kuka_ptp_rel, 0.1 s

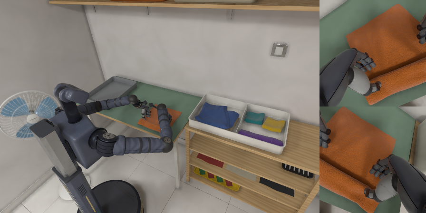R joints 64 38 -66 89 61 -72 44, 604 -150 812, -23 16 -96, 97 12 -21, 39, tips 15 20 124, 21 74 125, 4 74 125, -12 75 121, -27 76 109. L joints 62 17 -64 88 42 -85 71, 588 8 811, -19 -22 -96, -97 -12 22, 39, tips 15 -20 124, 21 -74 125, 4 -74 125, -13 -75 122, -27 -76 109. Torso joints 597. Base. Camera -283 -960 1880, 59 54 -60, 62 -78 -9

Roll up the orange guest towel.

R: PTP_REL {A1 -0.32, A2 1.99, A3 -0.85, A4 3.68, A5 -2.18, A6 1.76, A7 2.42}
R: GRIP(39.3)
L: PTP_REL {A1 -0.12, A2 1.05, A3 -1.36, A4 3.33, A5 -2.26, A6 0.11, A7 2.40}
L: GRIP(39.1)
